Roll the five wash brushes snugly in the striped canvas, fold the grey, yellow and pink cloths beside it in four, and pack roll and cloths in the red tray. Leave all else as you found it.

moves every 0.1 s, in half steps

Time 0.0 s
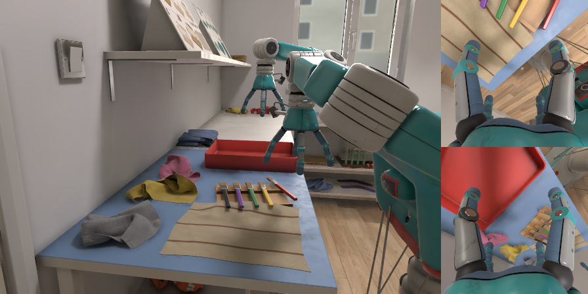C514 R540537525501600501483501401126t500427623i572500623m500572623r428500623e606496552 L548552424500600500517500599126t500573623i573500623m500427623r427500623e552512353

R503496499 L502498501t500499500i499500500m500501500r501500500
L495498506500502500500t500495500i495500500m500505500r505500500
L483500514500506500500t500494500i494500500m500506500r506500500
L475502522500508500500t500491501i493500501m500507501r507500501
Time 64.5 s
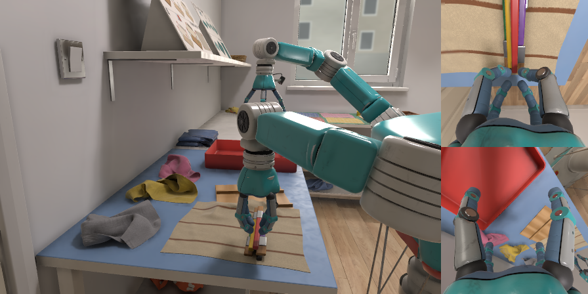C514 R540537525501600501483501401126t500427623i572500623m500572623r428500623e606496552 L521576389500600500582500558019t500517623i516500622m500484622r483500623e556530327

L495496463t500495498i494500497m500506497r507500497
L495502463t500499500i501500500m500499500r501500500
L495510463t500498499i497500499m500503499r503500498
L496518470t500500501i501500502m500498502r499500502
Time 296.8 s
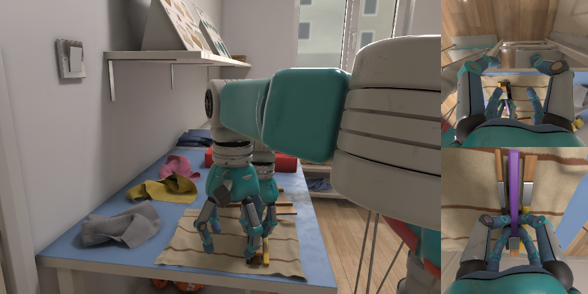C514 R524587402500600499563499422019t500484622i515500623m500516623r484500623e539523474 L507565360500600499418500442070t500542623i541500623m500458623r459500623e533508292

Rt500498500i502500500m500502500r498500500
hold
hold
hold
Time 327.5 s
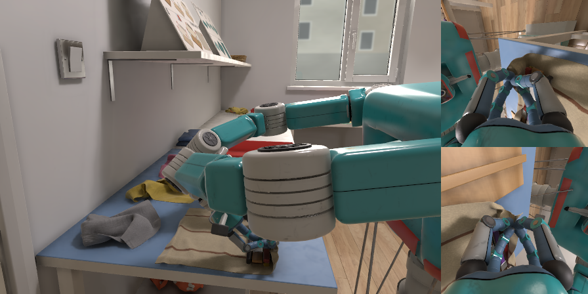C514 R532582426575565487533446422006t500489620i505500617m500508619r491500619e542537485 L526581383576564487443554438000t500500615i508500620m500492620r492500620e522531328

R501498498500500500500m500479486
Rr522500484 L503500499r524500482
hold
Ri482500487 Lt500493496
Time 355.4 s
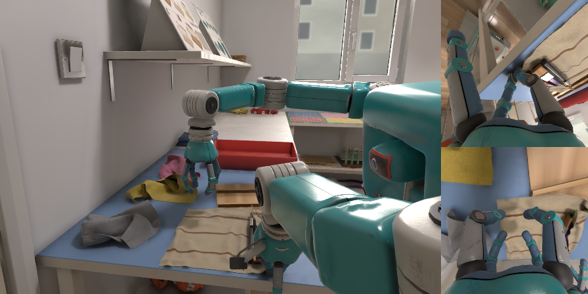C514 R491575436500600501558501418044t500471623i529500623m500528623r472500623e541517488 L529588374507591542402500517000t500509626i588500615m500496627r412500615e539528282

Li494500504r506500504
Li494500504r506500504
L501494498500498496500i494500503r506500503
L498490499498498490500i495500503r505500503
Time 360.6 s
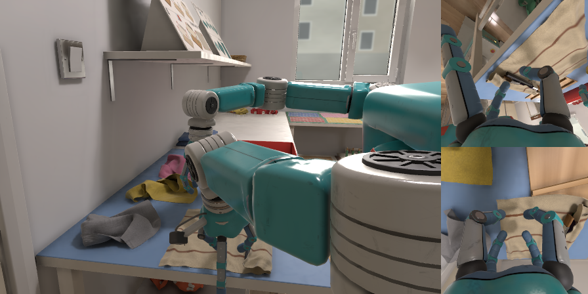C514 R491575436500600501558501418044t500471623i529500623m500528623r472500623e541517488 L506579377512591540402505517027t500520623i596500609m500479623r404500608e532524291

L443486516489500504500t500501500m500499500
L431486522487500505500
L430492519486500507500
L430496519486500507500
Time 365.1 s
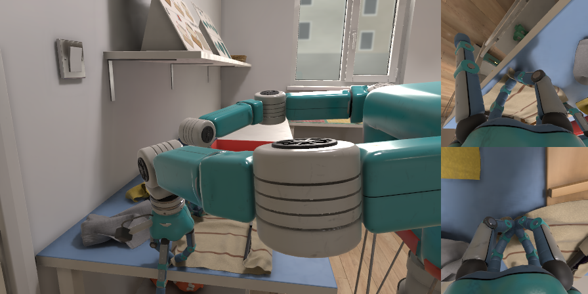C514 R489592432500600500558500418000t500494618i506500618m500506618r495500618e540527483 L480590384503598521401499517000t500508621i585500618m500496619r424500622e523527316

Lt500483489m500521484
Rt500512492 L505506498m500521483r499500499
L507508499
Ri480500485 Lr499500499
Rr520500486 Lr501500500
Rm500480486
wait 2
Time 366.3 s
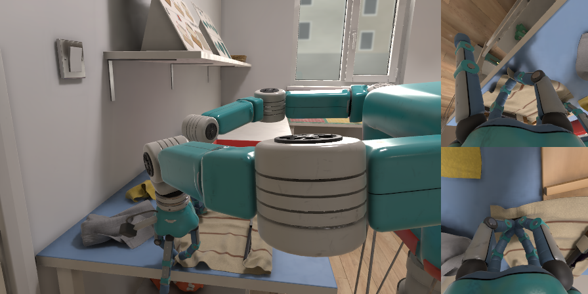C514 R489589432497600501557502418000t500494619i506500619m500506619r495500618e540525485 L483587383501598520402498517000t500508621i585500618m500495619r425500622e523525313

R512456497502500510500 L514456498502500510500t500494497i499500500m500507496
R515460496501500507500t500495504i504500504m500505504r494500505 L516460498501500507500
R512472499500500504500t500497504i503500504m500503504r496500505 L512472499500500504500
R506488501i501500504m500502504 Li502500499m500508496r499500500
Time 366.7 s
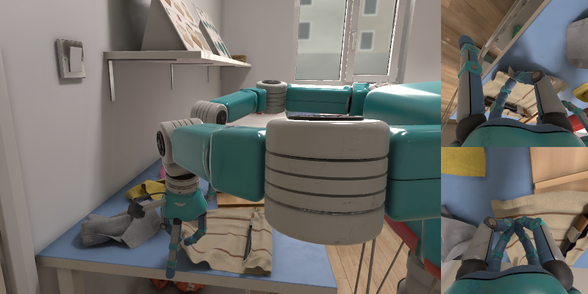C514 R492581431491600501557506418005t500491622i509500622m500509621r492500621e541520488 L485579383496598521402493517000t500508621i581500620m500495619r426500622e524520309

Rt500502502i498500502m500498502r502500502
Rt500504500i495500500m500496500r504500500 Lt500493496
Rt500505500i494500499m500495500r505500500
Rt500504499i497500498m500497499r503500499
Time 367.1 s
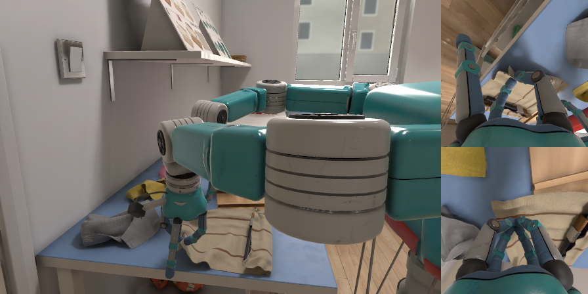C514 R492581431491600501557506418002t500492624i508500625m500508624r492500624e541520488 L485579383496598521402493517000t500508622i584500618m500496620r425500622e524520309

Rt500505497i492500495m500493496r507500496
R500498500i492500496m500493496r507500496
R495498502t500502498i496500497m500496497r504500497
R490498502499500497500t500497499i503500499m500503499r497500499
R490498502t500495500i505500500m500505500r495500500
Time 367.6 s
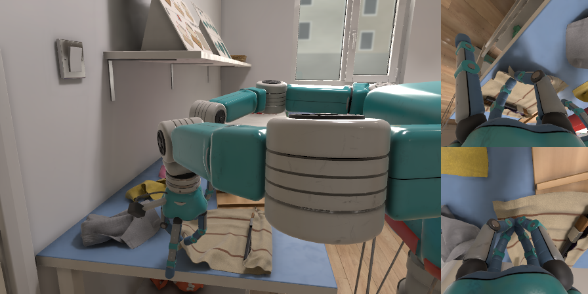C514 R490581432492600501557505418003t500492623i508500623m500508623r492500623e541520487 L485579383496598521402493517000t500508622i584500618m500496620r425500622e524520309

R490500502499500497500t500494500i506500500m500506500r494500500
R490502502499500497500t500494500i506500500m500506500r494500500
R490502502500500496500t500494500i506500500m500506500r494500500
R490502502t500495500i506500500m500506500r494500500
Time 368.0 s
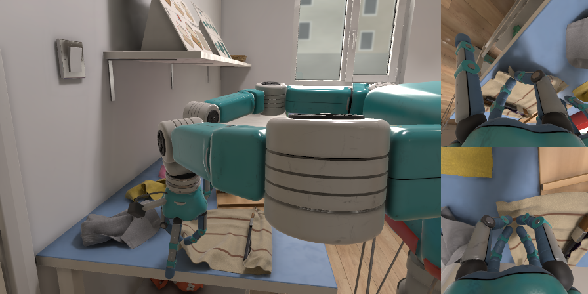C514 R488582432495600501557504418016t500485623i514500623m500514623r486500623e540521485 L485579383496598521402493517000t500508622i584500618m500496620r425500622e524520309

R490504502t500495500i506500500m500506500r494500500
R490506502499500497500t500495500i505500500m500505500r495500500
R493508501t500494500i506500500m500506500r494500500
R496508500499500497500i505500500m500505500
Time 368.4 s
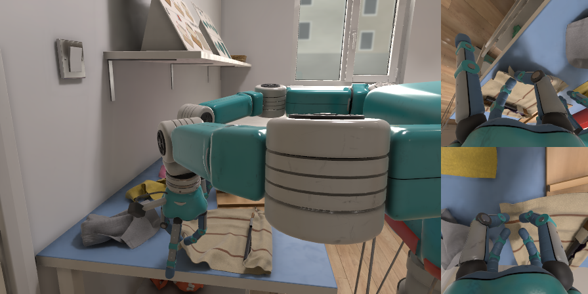C514 R486584433497600500557502418028t500479623i520500623m500520623r480500623e540523483 L485579383496598521402493517000t500508622i584500618m500496620r425500622e524520309

R495508502t500494500i507500500m500507500r493500500
R497508501499498497500
R498508499t500494500i506500500m500506500r494500500
R500510500499500497500
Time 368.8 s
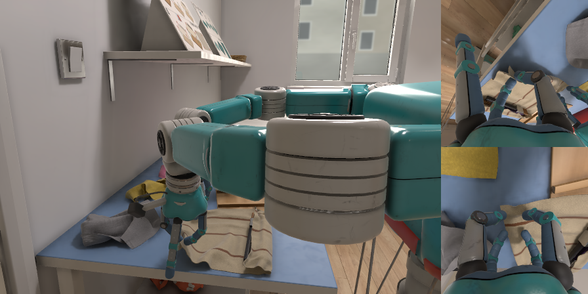C514 R485586433499600500558501418040t500473623i527500623m500527623r473500623e540524481 L485579383496598521402493517000t500508622i584500618m500496620r425500622e524520309

R500510500i503500500r497500500
R500510500501500498500
R502510501
R502510501m500501500
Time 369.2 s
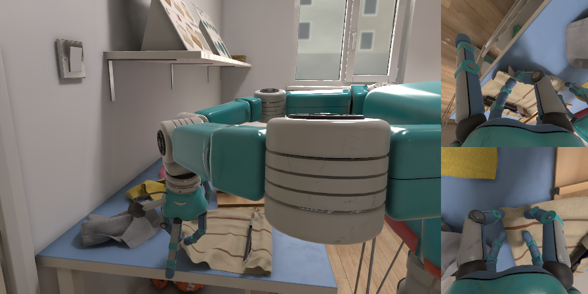C514 R485589433500600500558500418046t500470623i529500623m500529623r471500623e539526480 L485579383496598521402493517000t500508622i584500618m500496620r425500622e524520309

R502508501
R501508498
R501508498
hold
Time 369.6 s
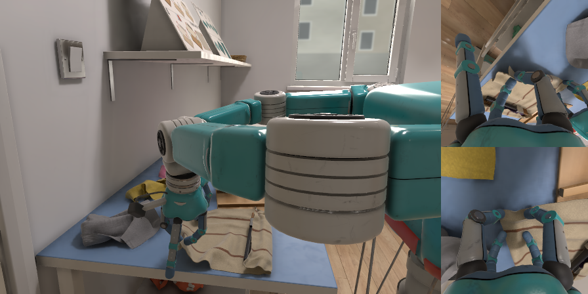C514 R485591433500600500558500418046t500470623i530500623m500530623r471500623e540527480 L485579383496598521402493517000t500508622i584500618m500496620r425500622e524520309

R502502501
Rt500502500i498500500m500498500r502500500
Rt500506499i491500498m500491498r509500498
Rt500515495i479500492m500479492r521500492
Rt500521490i471500485m500471485r529500485
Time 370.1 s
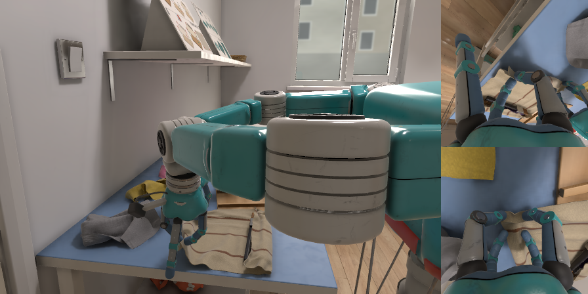C514 R485591433500600500558500418033t500476622i522500621m500522621r478500621e540527480 L485579383496598521402493517000t500508622i584500618m500496620r425500622e524520310

Rt500515494i480500491m500479491r520500491
Rt500504500i495500500m500495500r505500500
Rt500497503i501500503m500501503r497500504
Rt500493504i506500504m500506504r492500505
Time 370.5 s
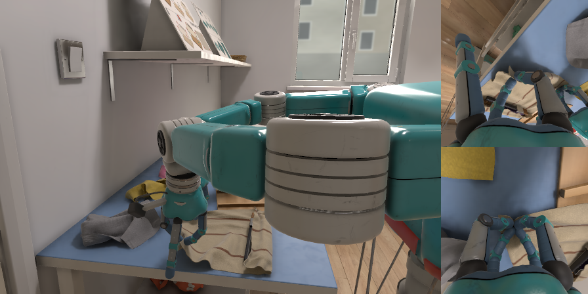C514 R485592433500600500558500418008t500488618i508500616m500509617r492500616e540528480 L485579383496598521402493517000t500508622i584500618m500496620r425500622e524520309

Rt500489505i513500506m500513505r486500506
Rt500488505i516500506m500516506r484500506
Rt500491503
Rt500492502i508500502
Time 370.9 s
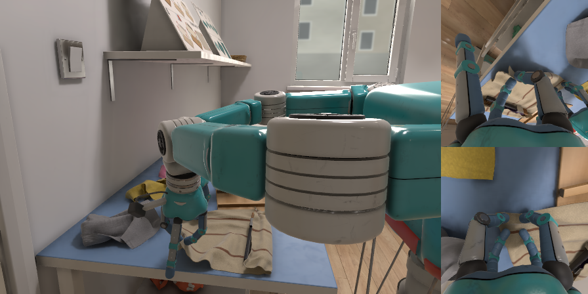C514 R485591433500600500558500418030t500478622i521500622m500522622r478500622e540527480 L485579383496598521402493517000t500508622i584500618m500496620r425500622e524520309

Rt500493502i506500502m500504501r496500501
Ri506500502m500504501r496500501
Rt500500501i500500501m500498500r501500500
Rt500506498i491500497m500490497r509500497
Rt500512495i484500493m500482492r517500493
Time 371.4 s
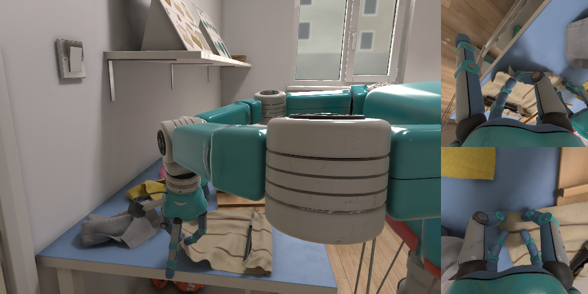C514 R485591433500600500558500418033t500476623i522500622m500522623r478500622e540527480 L485579383496598521402493517000t500508622i584500618m500496620r425500622e524520309

Rt500513495i483500492m500483492r517500492
Rt500512494i483500491m500483491r517500491
Rt500507498i491500497m500492497r509500497
Rt500506498i489500495m500489495r508500497
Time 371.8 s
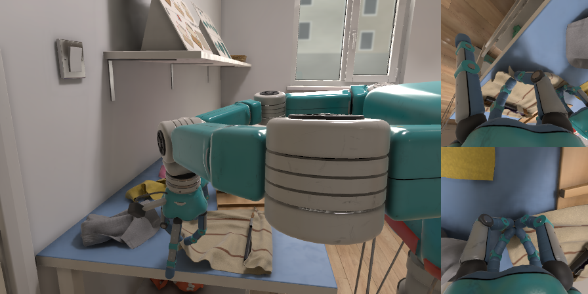C514 R485592433500600500558500418006t500490618i510500618m500509618r494500616e540528480 L485579383496598521402493517000t500508622i584500618m500496620r425500622e524520309

Rm500490496r506500498
Rt500509496i484500491m500485491r512500493
Rt500508496i485500492m500485492r511500494
Rt500511494i481500488m500481488r515500491
Rt500512493i480500487m500480487r516500490
Rt500513492i479500485m500479485r517500488
hold
R503498499t500514492i478500485m500479485
hold
R502500501t500514491r518500487
Ri478500484m500478484
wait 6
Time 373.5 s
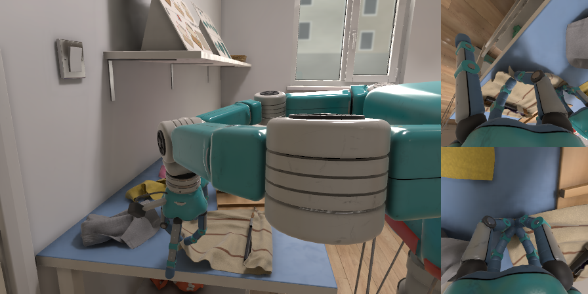C514 R485592433500600500558500418004t500491620i509500619m500508619r495500618e540528480 L485579383496598521402493517000t500508622i584500618m500496620r425500622e524520309

R510490498499500502500
R519478497500502504500
R519466496501502507500
R519460497503500508500
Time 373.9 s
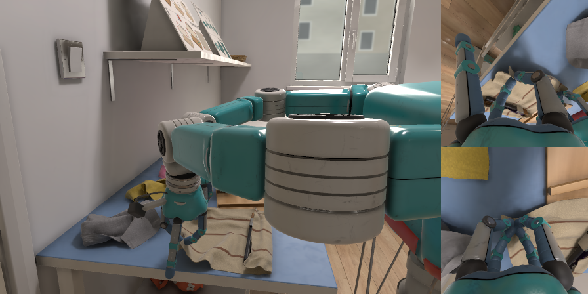C514 R488587432496600501557503418004t500491620i509500619m500508619r495500618e540525484 L485579383496598521402493517000t500508622i584500618m500496620r425500622e524520309

R521456496503500508500e505470522
R521458496500500509500e505470522
R514472498e503480512
hold
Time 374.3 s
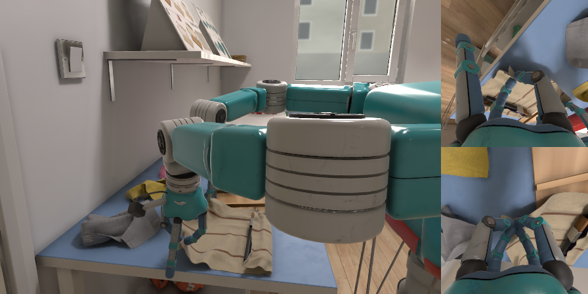C514 R491581432491600501557506418004t500491620i509500619m500508619r495500618e541520488 L485579383496598521402493517000t500508622i584500618m500496620r425500622e524520309

R503498499
hold
hold
R515474496502500505500 L514470498502500505500
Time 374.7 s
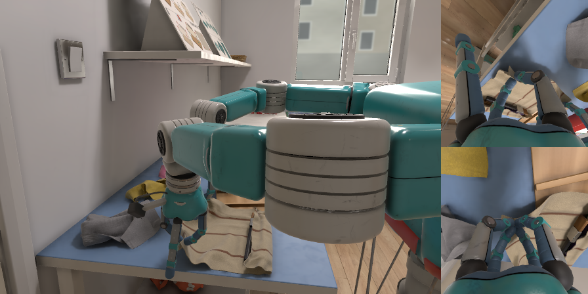C514 R491581432491600501557506418004t500491620i509500619m500508619r495500618e541520488 L485579383496598521402492517000t500508622i584500618m500496620r425500622e524520310

R531452494503500508500 L528444495504500511500
R543440493502498510500 L541436492503500512500
R547446492502500510500 L547446492500498509500
R552454492502500510500 L550454491498498505500
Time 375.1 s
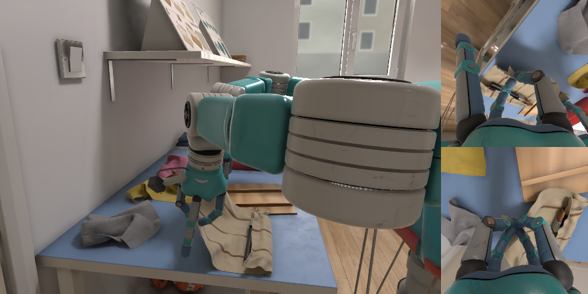C514 R500569430484599503557512418004t500491620i509500619m500508619r495500618e543513492 L494567381488597522403484516000t500508622i584500618m500496620r425500622e527513303

R559460491503500508500 L556458492
R564466489501500507500 L563466491
R564474489500500509500e510470511 L563474491498500499500
R564484489502500510500e508478508 L563484491496500500500
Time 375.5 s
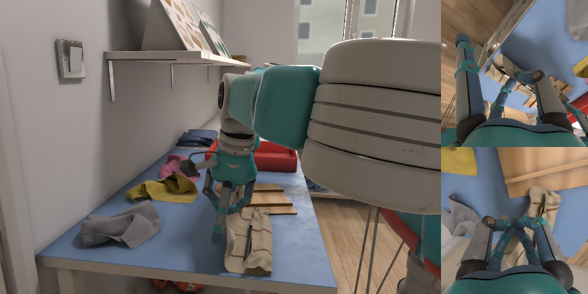C514 R513563428477597504556516419004t500491620i509500619m500508619r495500618e545507496 L506561379488597521403484516000t500508622i584500618m500496620r425500622e530508298

R566490490502500510500e505482502 L566490490
R564500489501500507500e502494501 L566500490
R561508490501500507500e500494496 L564508489498500499500
R560518489502500510500e495502491 L561516490
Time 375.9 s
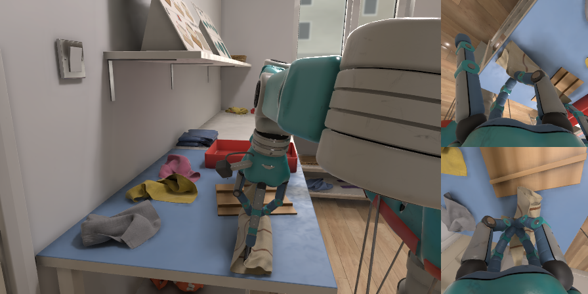C514 R526564426471596505554521419004t500491620i509500619m500508619r495500618e546505496 L520562377487597519403484517000t500508622i584500618m500496620r425500622e532506295

R559524491502500510500 L559522491498500499500
R554530491501500507500 L552530492496500498500
R545532492501500507500 L546534494
R540536494502500510500 L541536496497500501500
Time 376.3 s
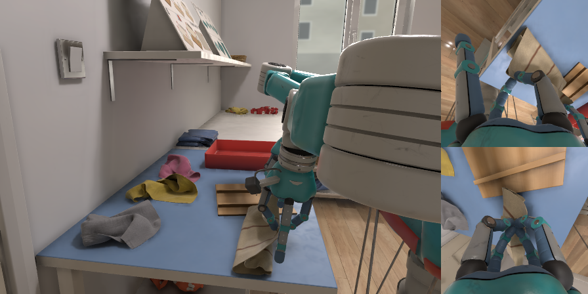C514 R536571425465593506553526419004t500491620i509500619m500508619r495500618e544507493 L531569376488598517403485517000t500508622i584500618m500496620r425500622e531508295

R536538494502500510500 L536538494
R530538496501500507500 L528536497497500501500
R523534497 L521534498e493516510
R513520499501500503500 L513520499
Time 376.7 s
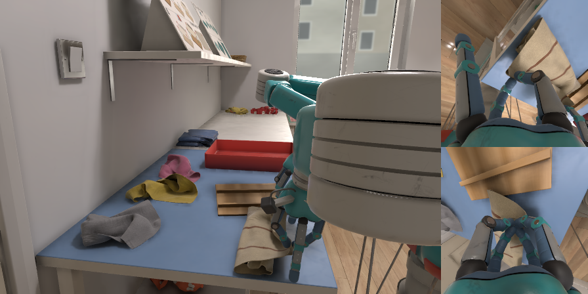C514 R542579424460592507552529419004t500491620i509500619m500508619r495500618e542512488 L536577375487598516403484517000t500508622i584500618m500496620r425500622e530512297

hold
R501498498500500500500
R500496500
hold
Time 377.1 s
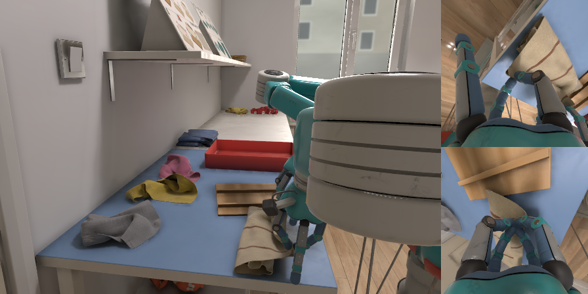C514 R542579424460591507552529419004t500491620i509500619m500508619r495500618e542513487 L536578375487598516403484517000t500508622i584500618m500496620r425500622e530513297

R502498501
R504502500 L505502498497500497500
R507508499 L510508498496500494500
R509512500 L512512497497500492500
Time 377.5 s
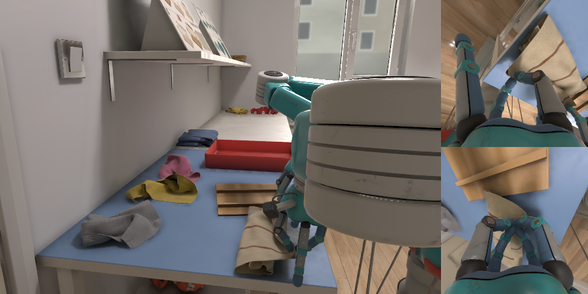C514 R543581424460591507552529419004t500491620i509500619m500508619r495500618e541513487 L537579375490598514402488517000t500508622i584500618m500496620r425500622e529513297

R510512498 L514512498498500490500
R510512498 L512510499498500490500
R509512500 L512512499498500490500
R507510499 L510512498499500493500
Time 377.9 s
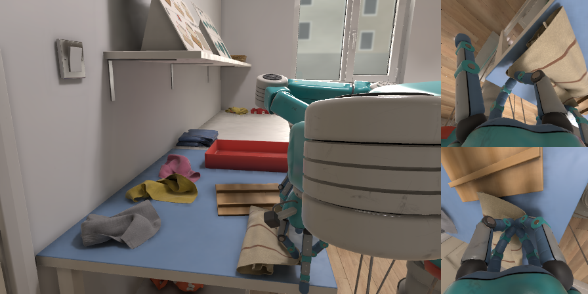C514 R544584424460591507552529419004t500491620i509500619m500508619r495500618e541516486 L540582375497599512402495517000t500508622i584500618m500496620r425500622e529516298

R507510499 L510510498500500496500
hold
L502500501
L502498501
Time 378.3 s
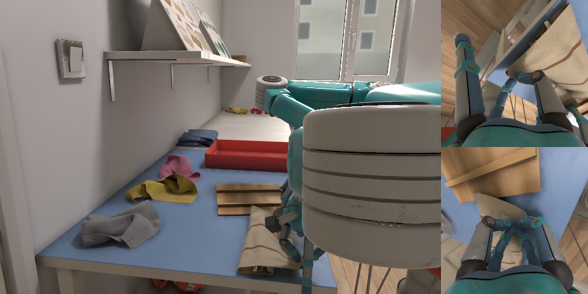C514 R545585424460591507552529419004t500491620i509500619m500508619r495500618e541517486 L540583374498599513402496517000t500508622i584500618m500496620r425500622e529517298

hold
R503498499
R506500501498500499500 L505498498500498496500
R509500500497500497500 L510500498500498491500
R511500500 L512500499499500493500
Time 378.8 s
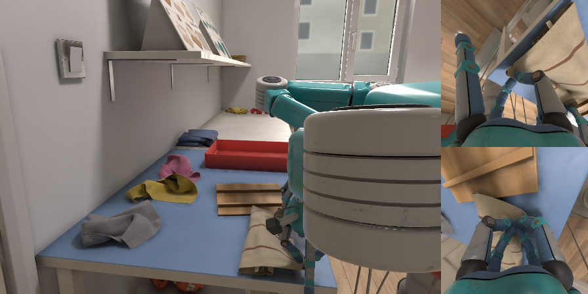C514 R546586424461592506552527419004t500491620i509500619m500508619r495500618e541518486 L541584374501599512401499516000t500508622i584500618m500496620r425500622e529517297

R510500498500500496500 L513500499498500495500
R510500498500500496500 L512500499498500495500
R510500498500500496500 L510500498500500496500m500508495
R507498499499500497500 L507498499
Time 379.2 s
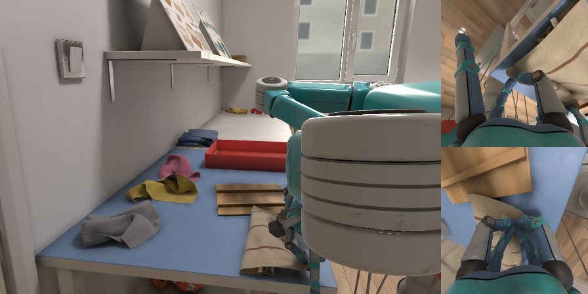C514 R548586424464593506553526419004t500491620i509500619m500508619r495500618e541518486 L544584374505599511401503516000t500508622i584500618m500496620r425500622e529518298

hold
hold
hold
R500502500 L500502500
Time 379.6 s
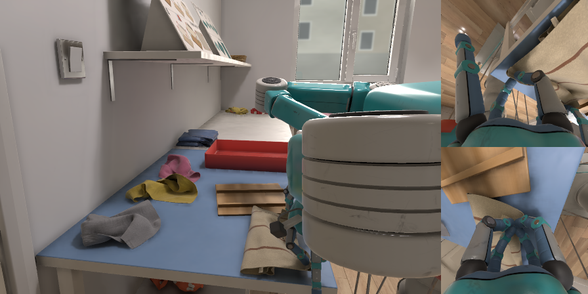C514 R548586423464593506553525419004t500491620i509500619m500508619r495500618e541518486 L544584374505599512401503516000t500508622i584500618m500496620r425500622e529518297

R497506501m500478484 L498508499i501500499
R497504501t500509494i484500490m500485490r511500492 L497506501t500496498i504500497m500504498r494500497
Rt500498500i499500499m500500499r497500501 L497502501t500502500m500496501r488500494
Rt500488503i513500503m500513503r483500505 Lt500511501i510500492m500486503r482500489
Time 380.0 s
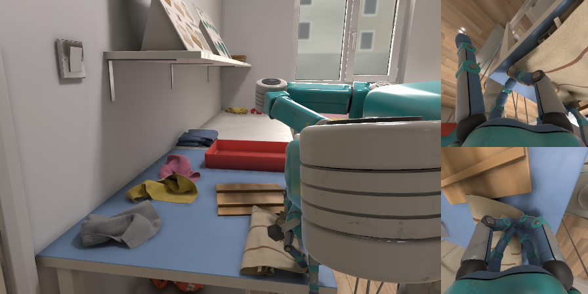C514 R547587424464593506553525419007t500489620i510500620m500509620r494500618e541519486 L543586374505599512401503517002t500509622i584500618m500494620r417500618e529519298

R503494499t500489504i511500504m500512504r484500506 L505498498t500507501m500489503
R504490500t500485503i517500503m500518504r480500505 L507494499t500511502m500485503r490500493
R507486499t500494501i508500502m500508502r491500502 L507488499t500504501m500493501r494500495
R507478499t500493500i508500500m500508500r492500500 L507476499t500507500m500492500
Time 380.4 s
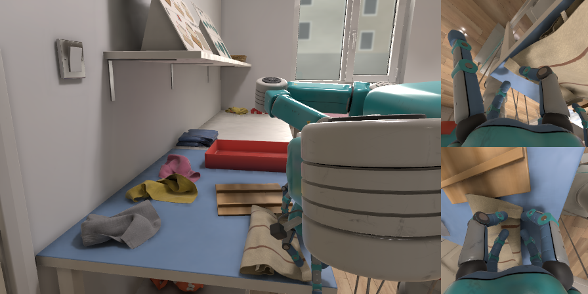C514 R548585423465593506553525419035t500476623i524500623m500524623r476500623e541518486 L544584374505599512401503516026t500520623i589500614m500481623r405500610e529519298

R507470499t500498500i503500500m500503500r497500500 L505466498498498499500t500503500m500496500
R503464499500500496500t500494500i506500500m500506500r494500500 L502460501498490499500t500505500m500495500
R498464499498500490500t500497500i504500500m500504500r496500500 L497460503496480500500t500504500m500496500
R493466501497500488500t500494500i507500500m500507500r493500500 L491462505496474500500t500504500m500496500e499468508
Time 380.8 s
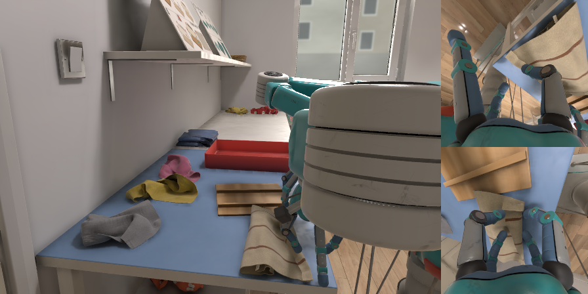C514 R548579423469595505554522419045t500471623i529500623m500529623r471500623e541514488 L544577374505599510400504507036t500525623i589500614m500476623r405500609e529514298

R490468502499500488500t500497500i504500500m500503500r497500500 L486466507496474500500t500503500m500496500
R486470502499500488500t500494500i507500500m500507500r493500500 L480470506496474500500t500503500m500496500
R481472503499500488500t500497500i503500500m500503500r497500500 L476474509496474500500t500504500m500496500
R478476505498500486500t500493500i507500500m500507500r493500500 L473478512496474500500
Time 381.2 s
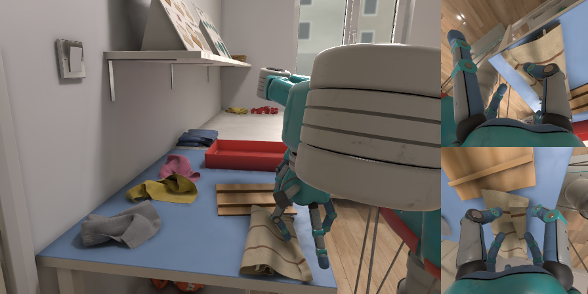C514 R545573424478597504556516418056t500465623i535500623m500534623r466500623e543511492 L539571376503600508401504487044t500529623i589500614m500471623r405500609e529509300

R475478506497500488500t500497500i503500500m500503500r497500500 L470482513495474502500t500503500m500496500
R473482506499500488500t500493500i507500500m500507500r493500500 L468486512495474502500t500502500
R470486504499500488500t500497500i503500500m500504500r496500500 L468488514496474500500t500503500m500496500
R470490504499500488500t500493500i507500500m500507500r493500500 L468490514496474500500
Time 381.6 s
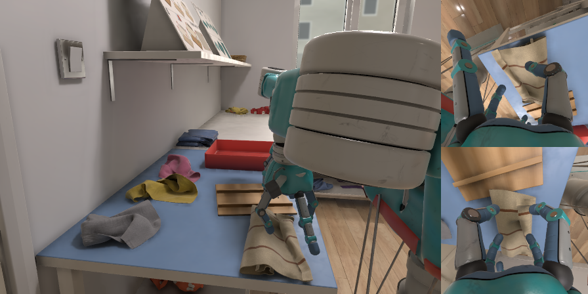C514 R538570425487599502557509418067t500459623i540500623m500540623r460500623e545510496 L532568378501600505405503468051t500532623i589500614m500468623r405500609e528507304

R469490506499500488500t500497500i504500500m500504500r496500500 L468492514496474500500t500503500m500497500
R469492506499500488500t500493500i507500500m500507500r493500500 L468494514495474502500
R470494504499500488500t500497500i504500500m500504500r496500500 L468494512495474502500t500503500m500497500
R469496506499500488500t500493500i507500500m500507500r493500500 L468496514496476500500i504500497
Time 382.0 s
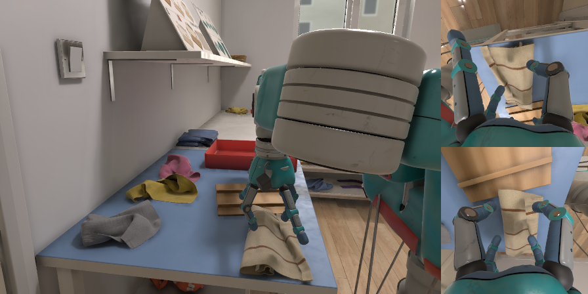C514 R532569426496600501557503418079t500454623i546500623m500546623r454500623e545511497 L525567381500600501413501450057t500535623i589500614m500465623r405500609e526506308

R472496505499500488500 L470498513496476500500t500502500
R483498503 L482498507497484501500
R496498500498500499500 Li503500497
Li503500497
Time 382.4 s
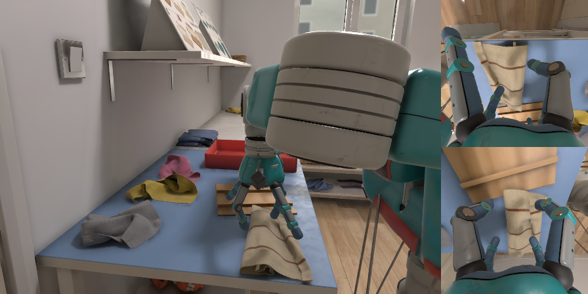C514 R529569426500600500557500418088t500449623i550500623m500550623r450500623e545513497 L521568383500600500418500442059t500537623i593500612m500464623r405500609e526506311

R502496501500500500500 Li503500497
Li502500498
Li503500497
Lt500505502i501500500m500494502r502500502
Lt500517503i494500504m500483503r510500507
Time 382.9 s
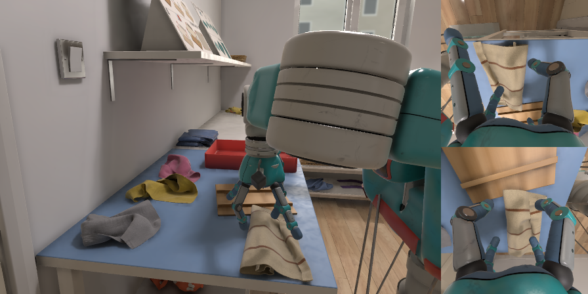C514 R529569426500600500557500418088t500449623i550500623m500550623r450500623e545513497 L521568383500600500418500442065t500539624i592500613m500461624r405500610e526506311

Lt500526502i486500509m500471502r518500512
Lt500530499i482500510m500470499r520500512
Lt500521497m500478497
Lt500512497
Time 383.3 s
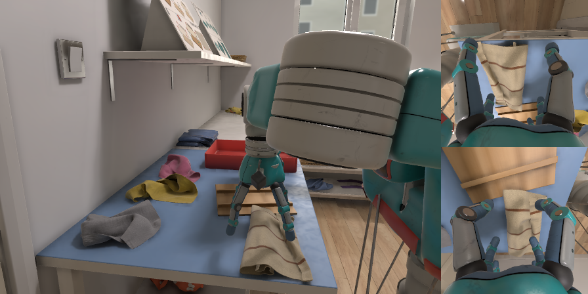C514 R529569426500600500557500418088t500449623i550500623m500550623r450500623e545513497 L521568383500600500418500442126t500570624i575500622m500430624r425500622e526506311

hold
hold
R502504495i501500500m500501500r499500500 L501504503t500498500i498500501m500501500r503500501
R500512489t500499500i502500500m500502500r498500500 L501510507t500495501i493500502m500506502r507500502
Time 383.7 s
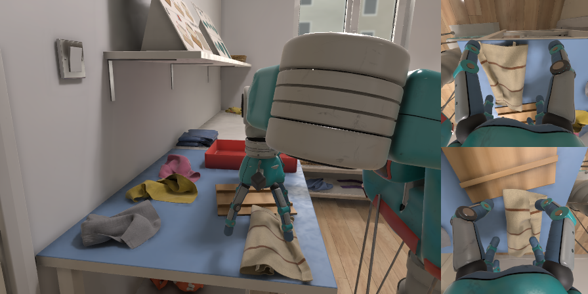C514 R529570426500600500557500418088t500449623i551500623m500551623r449500623e545513497 L521568383500600500418500442126t500572623i572500623m500428624r428500624e525506311

R500514489e495502487 L503514508t500497500i496500500m500503500r504500500
R500514489t500498500i502500500m500502500r498500500 L504514506t500499501i497500501m500503501r503500501
R500512489 L504514506t500497501i495500501m500505501r505500501
R500514489t500498500i502500500m500502500r498500500 L501516507t500497499i497500499m500502499r502500499
